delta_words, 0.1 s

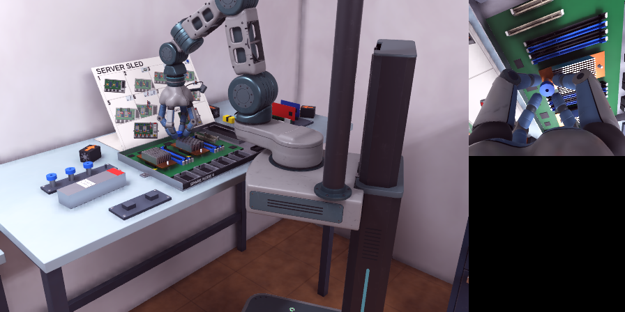R -189 517 1433, 0 100 0, -29 0 -96, 35, tips 0 -27 157, 27 0 158, 0 27 157, -27 0 158. Base. Camera 584, 0 39 92, 100 0 0

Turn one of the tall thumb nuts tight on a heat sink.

R down 1 ccw 29 close 1t500500500i500500500m500499500r500500500 B500500500
